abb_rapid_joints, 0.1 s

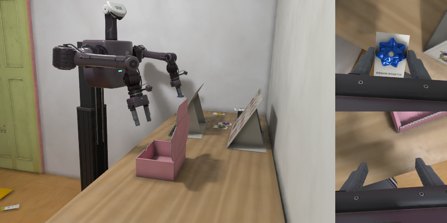R joints 96 73 -101 129 -76 -17 150, 424 -276 151, 31 -3 -95, -9 -100 0, 85. L joints 85 119 -91 129 -71 -14 132, 298 497 151, 26 17 -95, 55 -84 0, 57. Torso joints 740. Base. Camera 1070 -1409 503, -40 89 -23, 91 42 2
T_ROB_R: MoveAbsJ [96.3,72.9,-100.8,129.0,-76.0,-17.3,149.6], vmax, fine, tool0;
T_ROB_R: g_MoveTo 84.7;
T_ROB_L: MoveAbsJ [84.9,119.1,-90.7,129.5,-71.1,-13.7,131.8], vmax, fine, tool0;
T_ROB_L: g_MoveTo 57.1;
Set_torso [740.2];
Set_base [0.0,0.0,0.0];

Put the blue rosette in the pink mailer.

T_ROB_R: MoveAbsJ [96.3,73.2,-100.8,128.9,-75.8,-17.3,149.2], vmax, fine, tool0;
T_ROB_L: MoveAbsJ [84.9,118.9,-90.6,129.6,-71.3,-13.7,132.1], vmax, fine, tool0;
T_ROB_L: g_MoveTo 55.1;
Set_base [0.1,-5.7,0.1];
